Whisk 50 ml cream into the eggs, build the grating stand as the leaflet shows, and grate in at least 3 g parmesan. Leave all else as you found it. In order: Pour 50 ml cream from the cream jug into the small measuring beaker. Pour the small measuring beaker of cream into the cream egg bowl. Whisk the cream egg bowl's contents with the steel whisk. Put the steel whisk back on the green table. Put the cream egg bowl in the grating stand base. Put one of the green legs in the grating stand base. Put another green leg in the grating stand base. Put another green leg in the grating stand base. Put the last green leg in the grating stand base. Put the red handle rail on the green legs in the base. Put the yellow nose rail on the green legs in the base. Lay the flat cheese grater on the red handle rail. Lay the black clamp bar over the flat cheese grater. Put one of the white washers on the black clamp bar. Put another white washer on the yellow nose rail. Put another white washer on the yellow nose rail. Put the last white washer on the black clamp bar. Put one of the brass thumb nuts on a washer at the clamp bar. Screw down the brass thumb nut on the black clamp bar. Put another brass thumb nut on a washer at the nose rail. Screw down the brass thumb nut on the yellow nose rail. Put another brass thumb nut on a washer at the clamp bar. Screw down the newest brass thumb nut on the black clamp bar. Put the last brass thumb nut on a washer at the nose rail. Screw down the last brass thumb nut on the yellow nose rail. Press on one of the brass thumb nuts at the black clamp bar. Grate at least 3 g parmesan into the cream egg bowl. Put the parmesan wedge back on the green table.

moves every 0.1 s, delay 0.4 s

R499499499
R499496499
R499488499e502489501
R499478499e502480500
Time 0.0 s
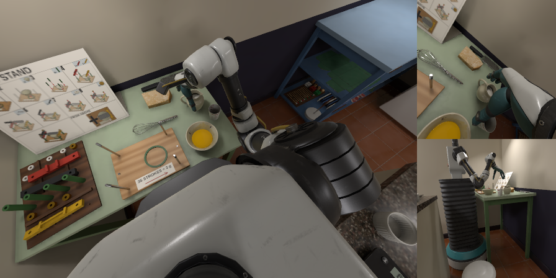C565 R481608342500600500448500585096t515488623i521606624m504606625r487607622l472604602e543618305 E469564

R499470499e502472500
R499470498e502471500
R500473498e502473500
R499476499e503476498
R499483499e506479494
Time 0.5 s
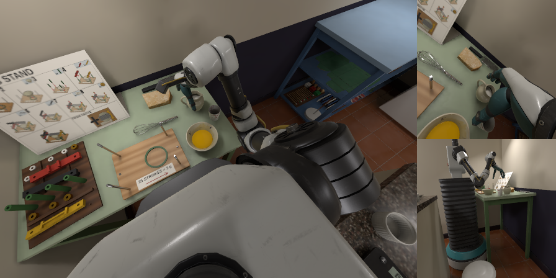C565 R481607343500600500448500585096t515488623i521606624m504606625r487607622l472604602e543618306 E469564

hold
hold
hold
hold
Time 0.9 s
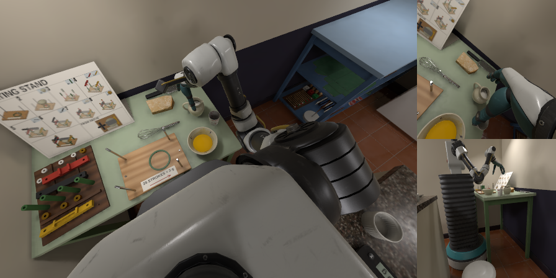C565 R480606344500600500448500585096t515488623i521606624m504606625r487607622l472604602e542617306 E469564

hold
hold
E512496
E537487
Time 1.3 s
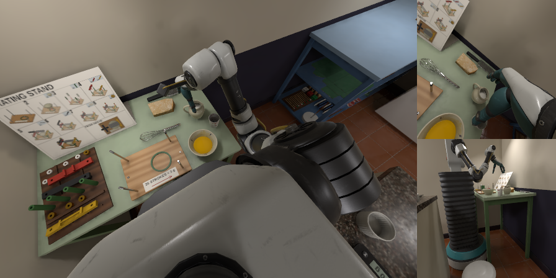C565 R480609344500600500448500585096t515488623i521606624m504606625r487607622l472604602e542619305 E469564

E572475
E604464
E626457
E630455
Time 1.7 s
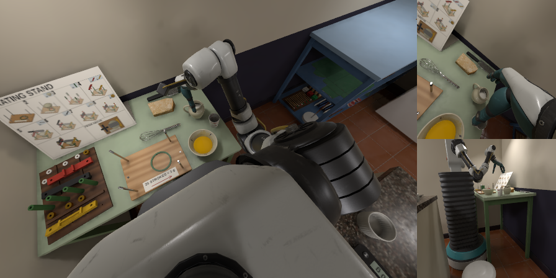C564 R480608344500600500448500586096t515488623i521606624m504606625r487607622l472604602e543619305 E469564

E616460
E585471
hold
hold
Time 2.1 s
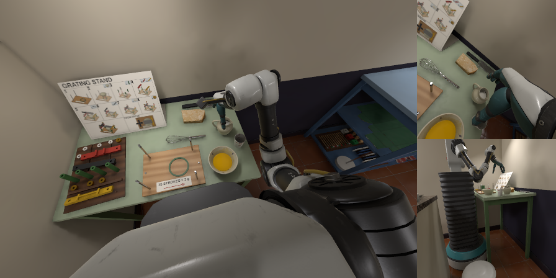C557 R520610343500600500481500598096t515488623i521606624m504606625r487607622l472604602e564621285 E489557

hold
hold
hold
hold
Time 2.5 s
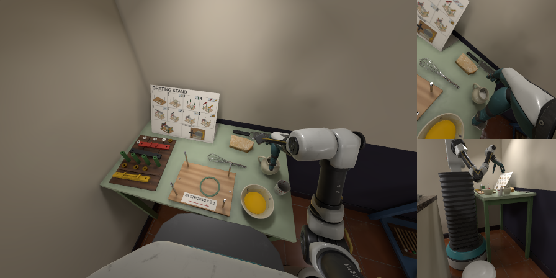C549 R563613324500600500523500597096t515488623i521606624m504606625r487607622l472604602e580623252 E513549

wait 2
R498498501
R496498503501499502500
R493499505502498503500
R491499508504498505500
R488498510505498507500
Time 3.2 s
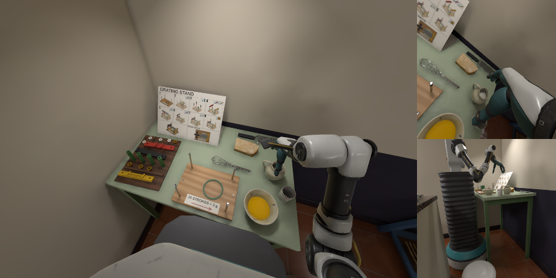C549 R565613323500600500525500597096t515488623i521606624m504606625r487607622l472604602e580623251 E514549

R486498512505497509500
R483497514506497511500
R481496515507496513500
R478494517508497516500
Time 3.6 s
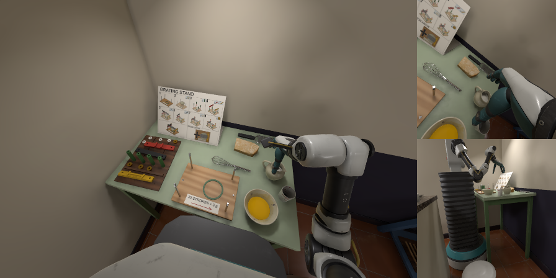C549 R562613325495600503523498597096t515488623i521606624m504606625r487607622l472604602e580624251 E514549

R476492518509497518500
R475489519510498521500
R475486519510498524500
R476482519510499527500
